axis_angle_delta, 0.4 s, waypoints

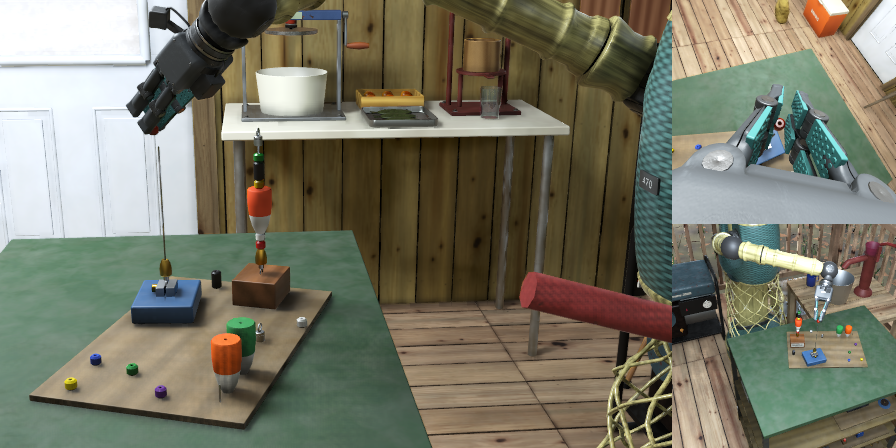R 959 -8 312, 57 -47 -67, -64 -77 0, 13. Camera 857 1235 531, -12 -95 -30, -99 13 0

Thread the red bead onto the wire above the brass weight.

position: -0.6 0.5 -10.8; rotation: -0.83 -0.01 0.55 0.1; gripper: 1.0
